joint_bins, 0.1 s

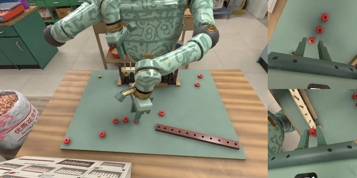R joints 82 38 -61 133 139 -129 64, 344 -111 192, 4 16 -99, 96 -26 0, 22. L joints 85 0 -81 55 107 -90 9, 584 -52 74, 9 -25 -96, -94 -34 0, 35. Torso joints 338. Base. Camera 902 6 563, -68 -11 -73, -8 99 -8

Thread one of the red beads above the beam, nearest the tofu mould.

125 128 128 129 125 128 128 1 127 128 128 128 127 129 127 81 128 128 128 128
